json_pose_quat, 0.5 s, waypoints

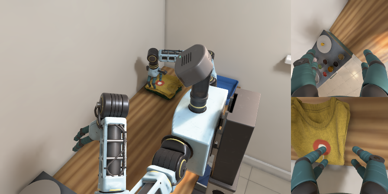R 444 -451 112, 1 -13 -99, 7 99 -13, 62, tips 19 -39 131, 19 39 131, -19 38 131, -19 -39 131. L 298 311 401, 42 3 -91, -75 -56 -37, 112, tips 19 66 131, 19 -66 131, -19 -66 131, -19 67 131. Base. Camera -82 653 987, 37 -68 -63, -89 -45 -4
{"right": {"position": [0.444, -0.451, 0.112], "rotation": [0.008, 0.033, 0.997, -0.067], "gripper": 0.062, "thumb": [0.019, -0.039, 0.131], "index": [0.019, 0.039, 0.131], "middle": [-0.019, 0.038, 0.131], "ring": [-0.019, -0.039, 0.131]}, "left": {"position": [0.298, 0.311, 0.401], "rotation": [0.114, -0.863, 0.456, -0.184], "gripper": 0.112, "thumb": [0.019, 0.066, 0.131], "index": [0.019, -0.066, 0.131], "middle": [-0.019, -0.066, 0.131], "ring": [-0.019, 0.067, 0.131]}, "base": [0.000, 0.000, 0.000]}

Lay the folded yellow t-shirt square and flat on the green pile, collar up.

{"right": {"position": [0.408, -0.488, 0.157], "rotation": [0.002, 0.031, 0.999, -0.032], "gripper": 0.087, "thumb": [0.019, -0.054, 0.131], "index": [0.019, 0.053, 0.131], "middle": [-0.019, 0.053, 0.131], "ring": [-0.019, -0.053, 0.131]}}
